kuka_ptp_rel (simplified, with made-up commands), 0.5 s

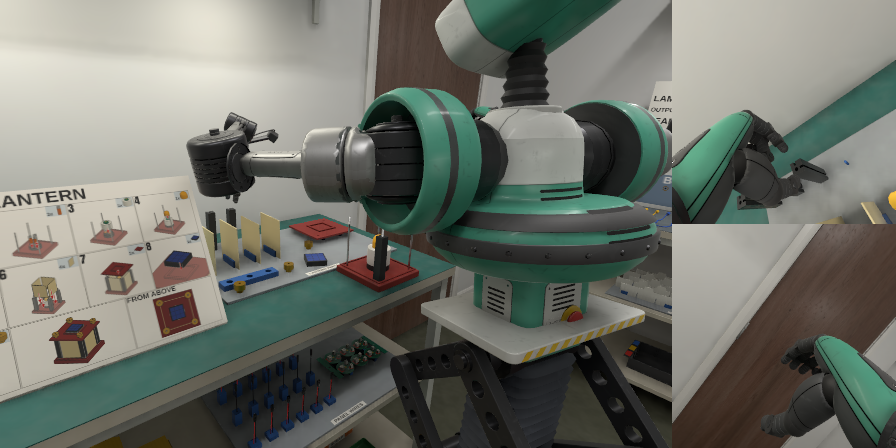R joints 68 95 -48 120 -134 35 -128, 568 -381 331, 64 -1 -77, 77 0 64, 71, tips 15 4 125, 21 90 125, 4 90 125, -12 90 122, -27 91 109. L joints 89 48 -73 71 58 -68 41, 687 337 155, 0 -1 -100, -96 -28 1, 19, tips 15 -23 124, 15 -71 125, 6 -44 75, -10 -40 66, -22 -39 60. Torso joints 225. Base. Camera -380 513 416, 86 -41 -30, -42 -91 4

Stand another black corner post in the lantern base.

R: PTP_REL {A1 0.07, A2 -0.03, A3 0.12, A4 -0.04, A5 0.21, A6 0.08, A7 -0.19}
L: PTP_REL {A1 -0.74, A2 1.01, A3 -2.86, A4 0.18, A5 0.06, A6 3.61, A7 0.49}
